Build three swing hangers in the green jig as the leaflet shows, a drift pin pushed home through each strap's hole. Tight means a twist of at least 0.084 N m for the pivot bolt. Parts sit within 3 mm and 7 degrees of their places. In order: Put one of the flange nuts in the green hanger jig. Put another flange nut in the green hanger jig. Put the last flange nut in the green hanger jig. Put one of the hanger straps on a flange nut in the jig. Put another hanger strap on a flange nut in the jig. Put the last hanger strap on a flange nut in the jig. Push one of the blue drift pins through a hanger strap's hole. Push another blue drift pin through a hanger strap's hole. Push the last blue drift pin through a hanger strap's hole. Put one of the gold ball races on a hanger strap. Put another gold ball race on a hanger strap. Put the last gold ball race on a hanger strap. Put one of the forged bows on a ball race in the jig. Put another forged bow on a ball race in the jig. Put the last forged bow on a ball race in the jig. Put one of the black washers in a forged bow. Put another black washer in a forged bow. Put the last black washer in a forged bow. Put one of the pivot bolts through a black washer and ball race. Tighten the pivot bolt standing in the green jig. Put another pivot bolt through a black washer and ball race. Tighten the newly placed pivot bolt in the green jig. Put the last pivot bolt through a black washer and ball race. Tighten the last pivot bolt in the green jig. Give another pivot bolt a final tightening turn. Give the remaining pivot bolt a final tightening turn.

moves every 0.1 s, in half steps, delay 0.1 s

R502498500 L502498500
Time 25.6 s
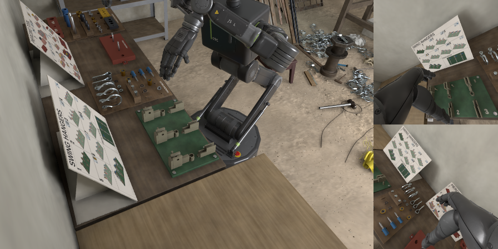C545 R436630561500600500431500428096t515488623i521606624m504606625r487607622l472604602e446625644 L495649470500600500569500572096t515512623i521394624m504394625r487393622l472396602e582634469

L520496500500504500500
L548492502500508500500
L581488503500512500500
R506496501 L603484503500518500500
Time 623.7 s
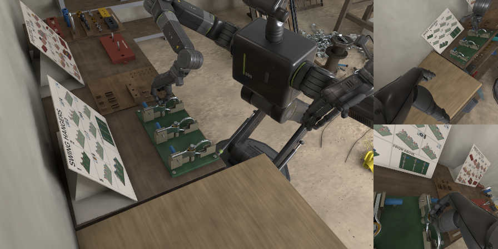C545 R482695479500600499404500527003t515538624i524556625m505557625r490543556l478542551e477623544 L598637397500600500598500521096t515512623i521394624m504394625r487393622l472396602e665652399

R500500502502612500500e527484423
R500500502502604498500e533476437
R500500502502588498500e530478453
R500500502500572498500e533474461
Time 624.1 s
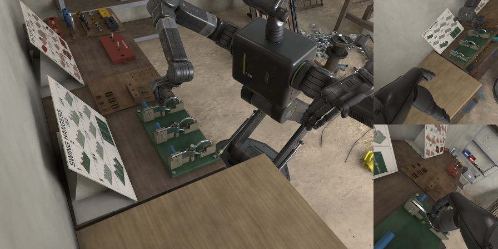C545 R482696479500600500448500585003t515538624i524556625m505557625r490543556l478542551e483619529 L597637397500600500598500521096t515512623i521394624m504394625r487393622l472396602e665651399

R500500502500560500500e549456462
R500498502500536500500e542462472
hold
hold
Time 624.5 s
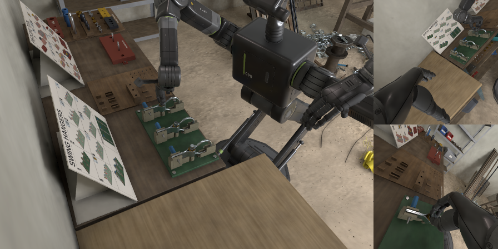C545 R482695479500600501480499598003t515538624i524556625m505557625r490543556l478542551e491612522 L598637398500600500598500521096t515512623i521394624m504394625r487393622l472396602e665651399

hold
Rt502509497i499495498m500496498
Rt500502500i500499500m500499500
Rt500499500i500501500m500501500
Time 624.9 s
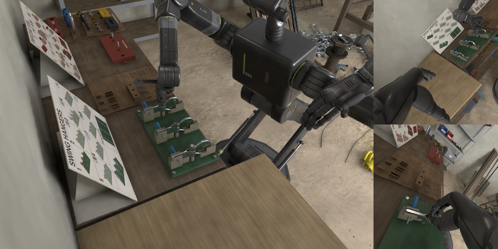C545 R482695479500600501480499598003t515538624i525556625m505557625r490543556l478542551e491612522 L597637398500600500598500521096t515512623i521394624m504394625r487393622l472396602e665651399

Rt500499500i500502500m500502500
Rt500498500i500502500m500502500
Rt500498500i500503500m500503500
Rt500494500i500506500m500506500r500499502l500499501
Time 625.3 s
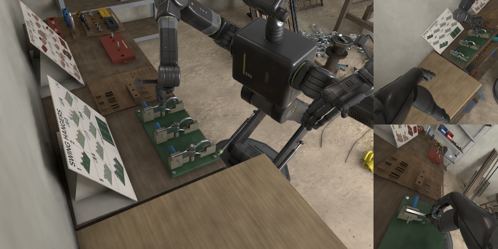C545 R482695479500600501480499598008t515536625i525559626m505559625r490543556l478542551e491612522 L597637398500600500598500521096t515512623i521394624m504394625r487393622l472396602e665651399

Ri499505500r500496504l501497503
Rm501502500r500499505l500498504
Rr500499503l501498506
R500496502r500501505
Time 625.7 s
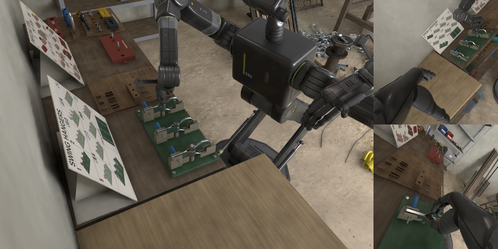C545 R482696479500600501480499598018t515531624i524564626m506564625r490541560l478540554e491612522 L597637398500600500598500521096t515512623i521394624m504394625r487393622l472396602e665651399

R500492502i500499500l501500504
R500488502498488500500l500500502
R500490504498448500500r500500502l500500502
R502492504500410500500e507476532
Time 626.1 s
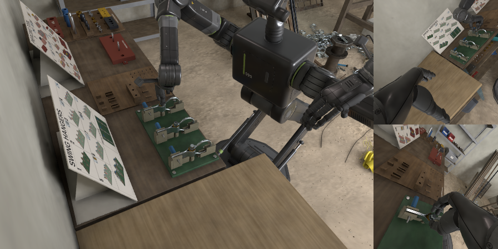C545 R482694479500600500473500596018t515530624i524563626m506564625r490541564l479539559e491612523 L597637397500600500598500521096t515512623i521394624m504394625r487393622l472396602e665651399

R502494504500392500500e494484547
R502494504500390500500r500499501e474504565
R500496504500390500500e453528580
R500498504500390500500
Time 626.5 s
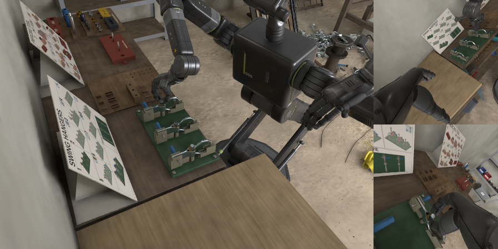C545 R482693479500600500415500552018t515530624i524563626m506564625r490541566l478539560e489609532 L598637398500600500598500521096t515512623i521394624m504394625r487393622l472396602e665651399

R500498504498390500500e455546602
R500498504498390500500
R499498506500390500500
R498496504500390500500
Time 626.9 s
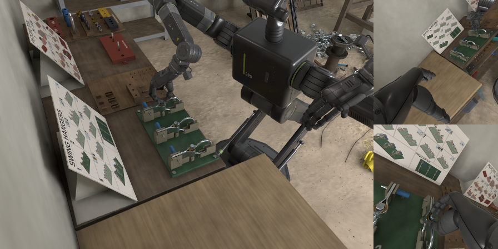C545 R482693480500600500403500477018t515530624i524563626m506564625r490540566l479539560e480618553 L597637398500600500598500521096t515512623i521394624m504394625r487393622l472396602e665651399

R500498504500394500500e490560611
R498500504498400498500
R498500504498406498500
R496498502498414498500e503542552
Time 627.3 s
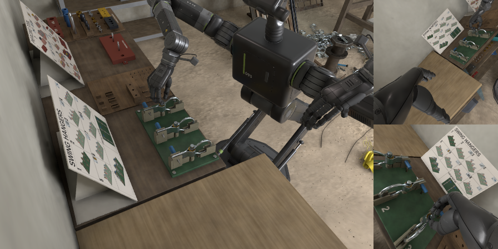C545 R482693480500600501444501417018t515530624i524563626m506564625r490540566l479539560e477630574 L597637398500600500598500521096t515512623i521394624m504394625r487393622l472396602e666651399

R496498500500418498500
R496498500500418498500
R498500502498416500500
R498500502498414500500
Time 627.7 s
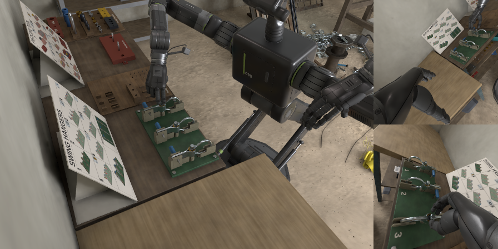C545 R482693480500600501499501400018t515530624i524563626m506564625r490540566l479539560e477638582 L597637398500600500598500521096t515512623i521394624m504394625r487393622l472396602e666651399

R498500502500410500500
R498498500500404500500
R500498500500398498500
R500498498500392498500e477508416
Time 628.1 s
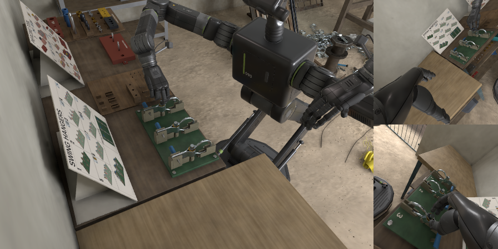C545 R481693480500600501559501419018t515530624i524563626m506564625r490540566l479539560e473643576 L597637398500600500598500521096t515512623i521394624m504394625r487393622l472396602e666651399

R500500498500388500500
R500500498500388500500e487500399
R500500500500386500500
R502500500500388500500e501496398
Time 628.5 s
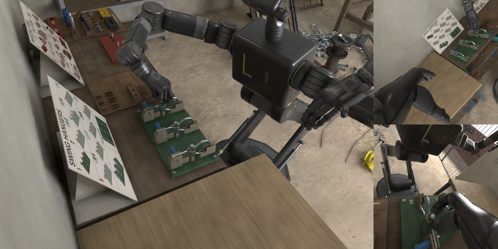C545 R481693480500600500599500484018t515530624i524563626m506564625r490540566l479539560e469645558 L597637398500600500598500521096t515512623i521394624m504394625r487393622l472396602e665651399

R502502502500388502500
R500502502500388502500e510494413
R500504500502388502500e521466424
R500502500502402502500t500504500i500495500m500497501e528442435
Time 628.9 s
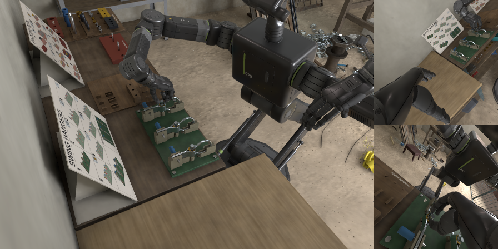C545 R481694479501600499581499559018t515530624i524563626m506564625r490540566l479539560e470645539 L597637398500600500598500521096t515512623i521394624m504394625r487393622l472396602e666651399

R500500502500440504500t500505500i500494500m500496501
Rt500505500i500493499m500495500
Rt500505500i500493499m500494499
R496500502t501500500i500498500m500494500
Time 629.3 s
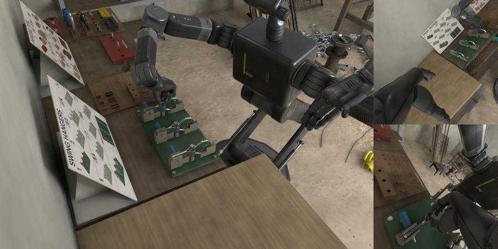C545 R482695479500600500555500584009t515534625i524557626m506559626r490540566l479539560e473638531 L598637398500600500598500521096t515512623i521394624m504394625r487393622l472396602e666651399

R498500502500506500500t501503499m500499499
R500500502500520500500t501508497i499497498m500498498r500500499l500500499
R500500504500552500500t501512496i498495498m499497497r500500497l501500497e494500523
R498500504500584500500
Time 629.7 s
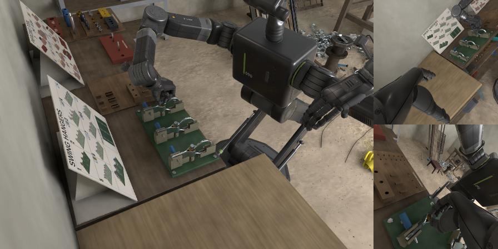C545 R481695479500600500563500578006t515536624i524556625m507558625r490540565l478539559e473638532 L597637397500600500598500521096t515512623i521394624m504394625r487393622l472396602e666651399

R499498506500604500500m500495498r500500497l501501497e487500563
R499498506500610500500t502510497i499494498m500495498r500500497l501501497
R501498506500612500500t503511497i499493497m500494498e494498591 Le502500502
R500498504498612500500t503512496i498492497r500500497l500500498e495510601
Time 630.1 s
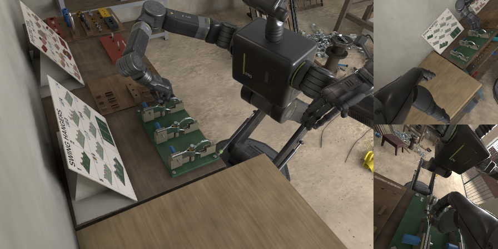C545 R481695480500600501599500517005t514537624i524556625m506558625r490540561l479540555e471639543 L597637398500600500598500521096t515512623i521394624m504394625r487393622l472396602e665651399

R500498504498612500500r500500497l500500498
R500498504498612500500t503513496m500494498l500500498
R502500504498612500500t503512496r500501498l500501498e519496601
R502500504498608502500
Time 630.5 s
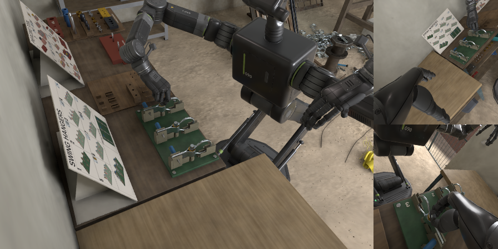C545 R481695480500600501582500442004t514538624i524556625m506557625r490540558l479540553e471640564 L597637398500600500598500521096t515512623i521394624m504394625r487393622l472396602e666651399

R502498504498602502500e528478572
R502498504498594500500m500494497r499501499l500501499
R502498502498584500500e527462534
R502500502500578500500
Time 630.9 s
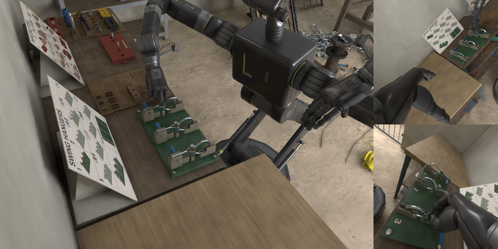C545 R481695480500600500525500403004t514537624i524556625m506557625r490541557l478541552e476636579 L597637398500600500598500521096t515512623i521394624m504394625r487393622l472396602e666651399

R504500502500574500500r500501499e515470507
R504500502500574500500e502494500
R502498500500576500500e491510489
R500498500500578500500e484516473
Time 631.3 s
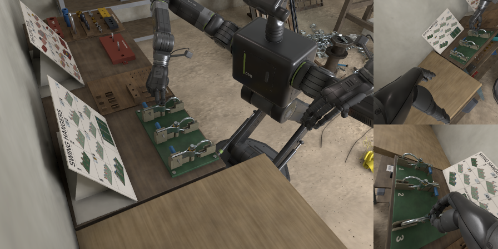C545 R482695480500600500474500403004t514537624i524556625m506557625r490542556l478542551e479631581 L598637398500600500598500521096t515512623i521394624m504394625r487393622l472396602e666651399

R500500500500588500500e476518452
R500500500500600500500e477498424
R500498500500610502500
R502498498500612502500
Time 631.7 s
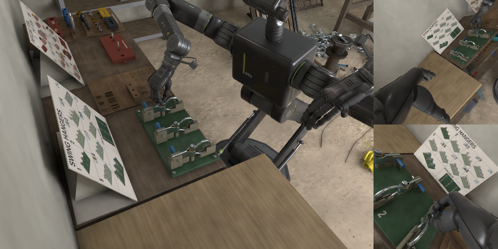C545 R482695480501600500421501438004t514537624i524556625m506557625r490542556l478542551e475633572 L597637398500600500598500521096t515512623i521394624m504394625r487393622l472396602e666651399

R502500498502612500500e509452375
R500500500502612500500e522450380
R500498500502612500500
R500498500502614500500e522482402
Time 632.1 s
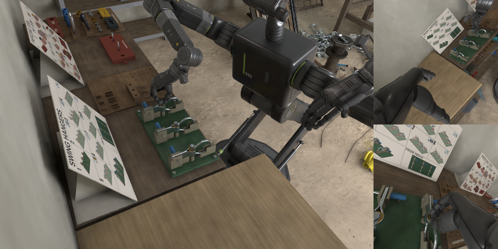C545 R482695480500600499401500512004t514537624i524556625m506557625r490542556l478542551e476624549 L597637398500600500598500521096t515512623i521394624m504394625r487393622l472396602e666651399

R500500502502612500500e523488416
R500500502502612500500e530482425
R500500502502600500500e533476441
R500498502500584500500e527480460
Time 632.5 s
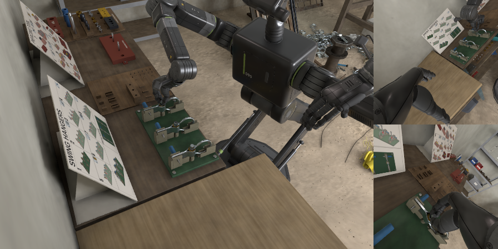C545 R482695479500600500438500578004t514537624i524556625m506557625r490542556l478542551e481620531 L597637398500600500598500521096t515512623i521394624m504394625r487393622l472396602e666651399

R500500502500574500500e541464460
R498498502500556498500e549456464
R498498500498528500500
R500498502
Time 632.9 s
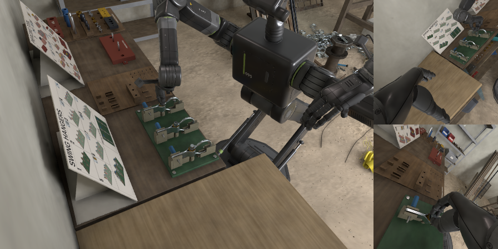C545 R482695479500600501479499598004t514537624i524556625m506557625r490542556l478542551e489613523 L597637398500600500598500521096t515512623i521394624m504394625r487393622l472396602e666651399

hold
Rt504512496i498492497r500501500
hold
hold
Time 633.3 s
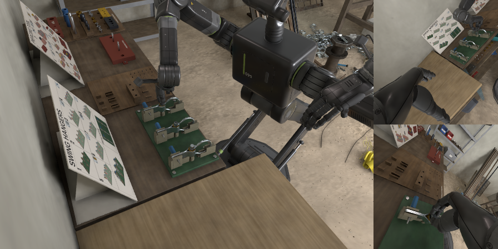C545 R482695479500600500480500598004t514537624i524556625m506557625r490543556l478542551e490612523 L597637398500600500598500521096t515512623i521394624m504394625r487393622l472396602e665651399

Rt502506498i499496498m500497499
Rt499500500i500499500m500500501r500499500
Rt500499500i500501500m500501500
Rt500499500i500502500m500502500
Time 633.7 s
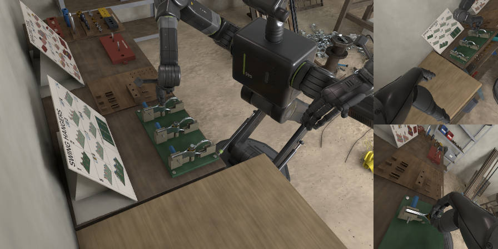C545 R482695479500600500480500598006t514536624i524557626m506558626r490543556l478542551e490612523 L597637398500600500598500521096t515512623i521394624m504394625r487393622l472396602e666651399

Rt500498500i500502500m500502500
Rt500497500i500503500m500503500
Rt501496500i500506500m500505500r500499502l500499501
Ri499506500m500505500r500499506l500498505
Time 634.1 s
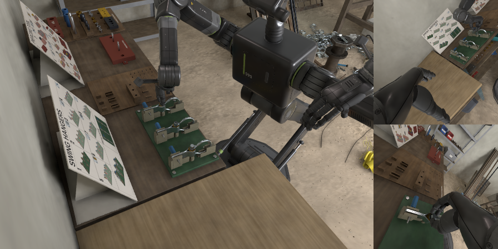C545 R482695479500600500480500598011t514534624i524560626m506561625r490542556l478542551e490612523 L597637398500600500598500521096t515512623i521394624m504394625r487393622l472396602e666651399

Rt501498500i500503500m500502500r500499506l500499504
Rl500499503
R500496502t500499500i500499500r500500502l500500502
R500492502r500500502
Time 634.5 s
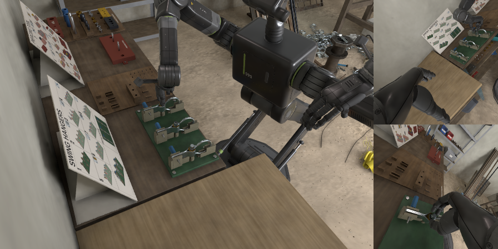C545 R482695479500600500480500598017t515531624i524564626m506564625r490541562l478540556e490612523 L597637398500600500598500521096t515512623i521394624m504394625r487393622l472396602e666651399

R500490502500478500500l501500502
R500492504500436500500r500500502e510480517
R502494504500402500500r500500502l500500502e507474534
R503494506500390500500l500500502e487492553
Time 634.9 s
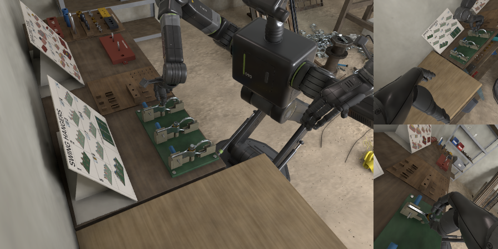C545 R482694479500600500453500588018t515531624i524563626m506563625r490541565l479540558e491610524 L597637397500600500598500521096t515512623i521394624m504394625r487393622l472396602e666651399

R502496504500388498500e462516572
R500498504500390500500e453530584
R498496504498390500500
R500498504498390500500e457546604
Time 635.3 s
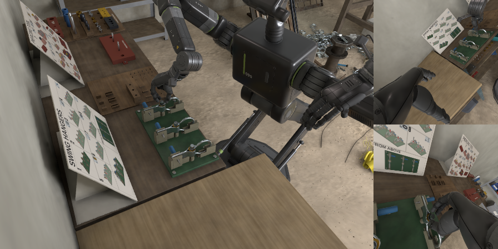C545 R482694480500600501404500529018t515531624i524563626m506563625r490541566l478540559e485612538 L597637398500600500598500521096t515512623i521394624m504394625r487393622l472396602e665651399

R500496504500390500500
R501498506500390500500
R498500504500392500500
R498500504498396500500e493562607
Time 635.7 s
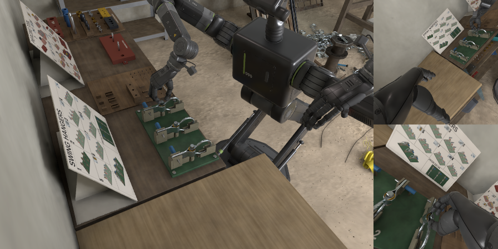C545 R482693480500600501412501453018t515531624i524563626m506563625r490541566l478540559e478622561 L597637398500600500598500521096t515512623i521394624m504394625r487393622l472396602e666651399

R498500504498400498500
R498498504498408498500
R498498502498414498500
R496498500500418498500
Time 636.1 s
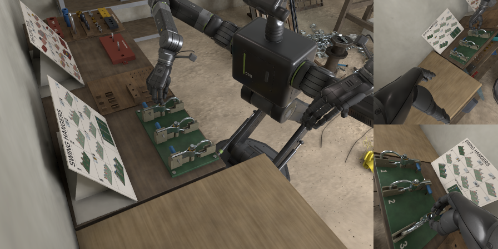C545 R482693480500600501461500408018t515531624i524563626m506563625r490541566l478540559e477633579 L597637398500600500598500521096t515512623i521394624m504394625r487393622l472396602e666651399

R496498500500418498500
R498500500500418500500
R498500502498414500500
R498498502500410500500
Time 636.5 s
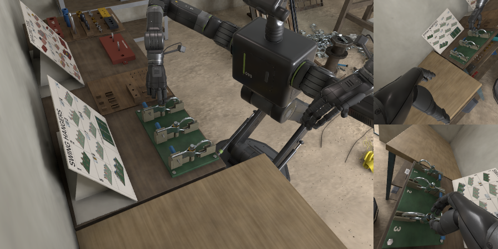C545 R482693480500600501518501402018t515531624i524563626m506563625r490541566l478540559e476640581 L597637398500600500598500521096t515512623i521394624m504394625r487393622l472396602e666651399

R498498500500404498500e477516444
R500500498500394498500
R500500498498388498500e478504414
R500498500498388500500
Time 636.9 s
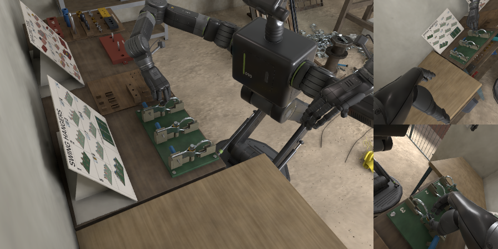C545 R481693480500600501577500436018t515531624i524563626m506563625r490541566l478540559e471644571 L597637398500600500598500521096t515512623i521394624m504394625r487393622l472396602e666651399

R500498500500388500500
R500500500502388500500e495502394
R500502500500388502500
R500502500500390502500e508496409
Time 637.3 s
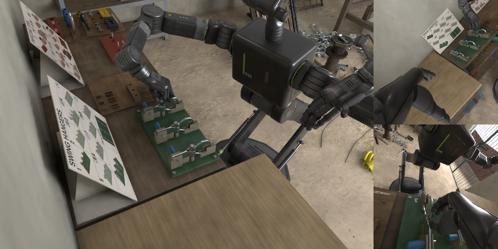C545 R481693480501600500600499510018t515531624i524563626m506563625r490541566l478540559e469645551 L597637398500600500598500521096t515512623i521394624m504394625r487393622l472396602e666651399

R502502502500388502500e513488417
R502502502502386502500e525454424
R500504502502410502500t500504500i500494500m500495500e527444445
R500500502500452504500
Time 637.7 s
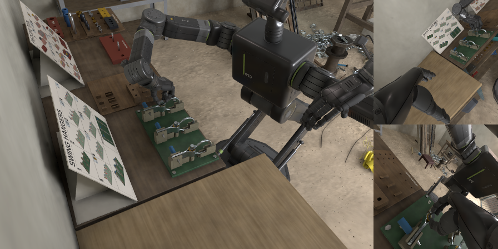C545 R482694479501600500565499576018t515531624i524563626m506563625r490541566l478540559e471642534 L597637398500600500598500521096t515512623i521394624m504394625r487393622l472396602e665652399

R498504504i500494500m500495500
Rt500504500i500494499m500495500
R498500502500504500500t500499500i500499499m500495500
R500500502500506500500t501502499i500498499m500499499
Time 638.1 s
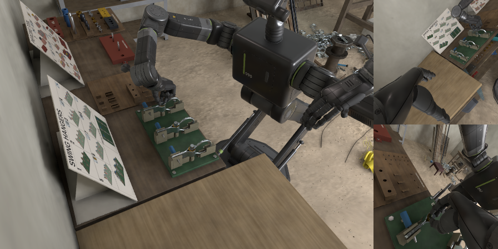C545 R481695479500600500555500584008t515534624i524556626m506558626r490541566l478540559e473638531 L597637398500600500598500521096t515512623i521394624m504394625r487393622l472396602e666651399

R500500502500528500500t501508498i499496499m500497498r500500498l501500498
R498500504500564500500t501513496i499494498m500496497r500500497e490506529
R498500504500594500500t501509498i499496499m500496498l501500497
R499498506500606500500t502509497i499494498m500495498r500500497e488498569
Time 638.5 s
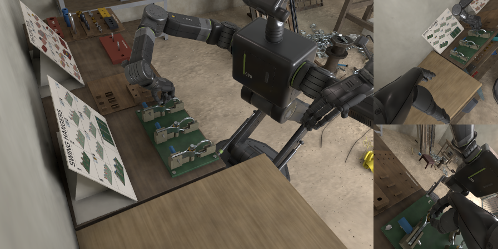C545 R481695479500600500577500563005t514536624i524556625m506557625r490541564l479540558e472638534 L597637397500600500598500521096t515512623i521394624m504394625r487393622l472396602e666651399

R499498506500610500500t503510497i498494498r500500497l500500498
R501498506498612500500t503511497i498493498m499494498l500500498
R500500504498612500500t503512496m499494497r500500497l500500498
R500498504498610500500i498492497m499493497l500501498
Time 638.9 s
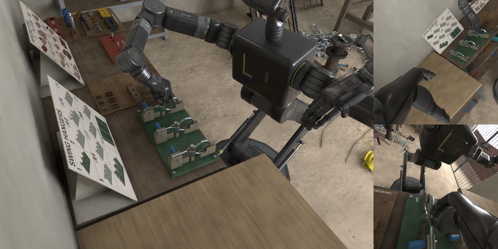C545 R481695480500600501600500491004t514537624i524555625m506556625r490541561l479540555e470639550 L597637398500600500598500521096t515512623i521394624m504394625r487393622l472396602e666651399

R500498504500612500500t503513496r500501497l500501498
R500498504500612502500l500501498e521494599
R502498504498608502500
R502498504498598502500r499501498l500501498e528476568
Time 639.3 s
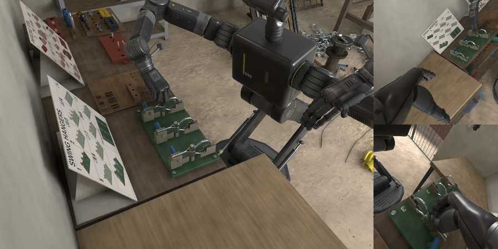C545 R481695480500600502564501423003t514537624i524555625m505555625r490541558l479541552e472639570 L597637398500600500598500521096t515512623i521394624m504394625r487393622l472396602e666651399

R502500504498590500500
R502498502498582500500e527458532
R504498502498576500500
R504500502500572500500e512476505
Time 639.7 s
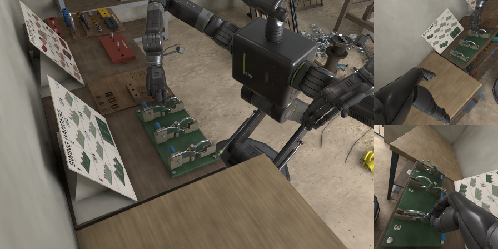C545 R481695480500600500508500400003t514537624i524555625m505555625r490542556l478542551e478634580 L597637398500600500598500521096t515512623i521394624m504394625r487393622l472396602e666651399

R502500502500574500500e498504498
R500500500500578500500e487516485
R500498500500580502500e481514468
R500500500500592502500e475512442
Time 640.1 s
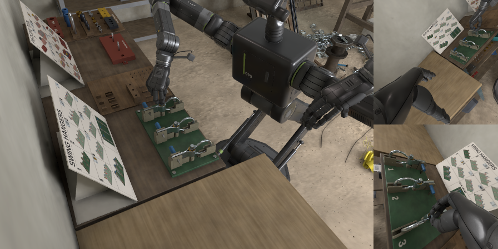C545 R482695480501600500457501410003t514537624i524555625m505555625r490542556l478542551e478632580 L597637398500600500598500521096t515512623i521394624m504394625r487393622l472396602e666651399

R500500500500604500500
R502498498500610500500
R502498498500612500500
R500500500502612500500e511458375
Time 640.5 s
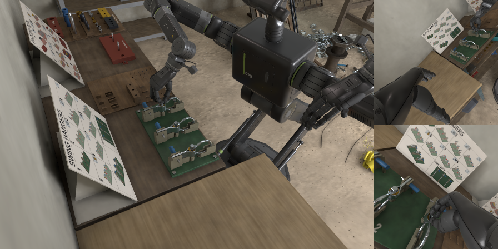C545 R482695480501600500408500460003t514537624i524555625m505555625r490542556l478542551e475630565 L597637398500600500598500521096t515512623i521394624m504394625r487393622l472396602e666651399

R500500500502612500500e522456382
R500498500502612500500
R500498502502614500500e524484404
R500500502502614500500e529480417
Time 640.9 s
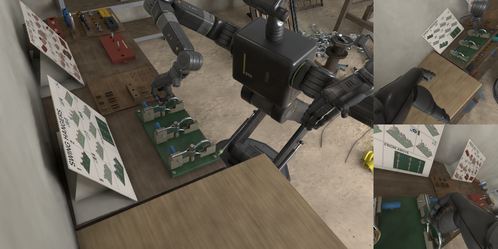C545 R482695479500600499407500537003t514537624i524555625m505555625r490542556l478542551e478623542 L598637398500600500598500521096t515512623i521394624m504394625r487393622l472396602e666651399

R500500502502608500500e530480431
R500498502502596500500e531478445
R500498502500578500500e523486462
R500500502500568500500e545460462
